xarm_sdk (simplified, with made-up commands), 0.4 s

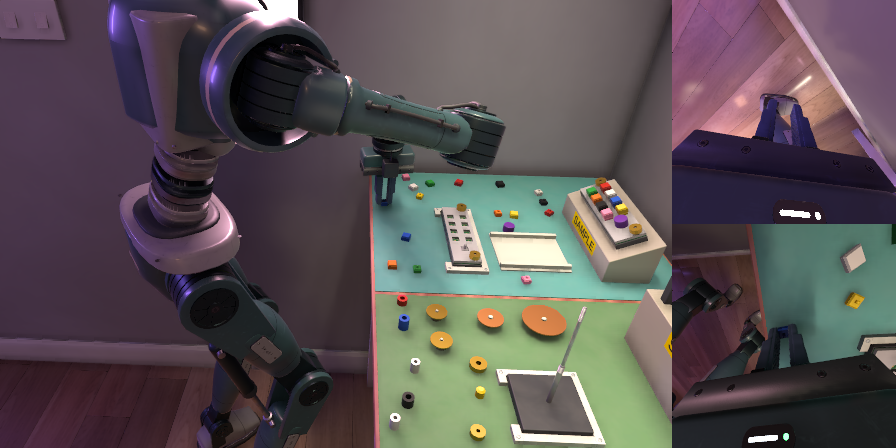R 396 -48 824, 0 0 -100, 90 -43 0, 14. L -7 320 404, -3 -1 -100, 100 1 -3, 21. Base. Camera -250 -831 1454, 45 68 -57, 84 -54 1
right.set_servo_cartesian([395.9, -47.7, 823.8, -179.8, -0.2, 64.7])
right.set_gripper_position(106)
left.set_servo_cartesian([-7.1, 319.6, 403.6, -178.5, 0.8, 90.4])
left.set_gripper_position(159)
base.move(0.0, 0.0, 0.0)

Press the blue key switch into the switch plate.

right.set_servo_cartesian([414.3, -100.0, 860.5, -180.0, -0.3, 62.1])
right.set_gripper_position(50)
base.move(-0.1, 0.1, 0.0)
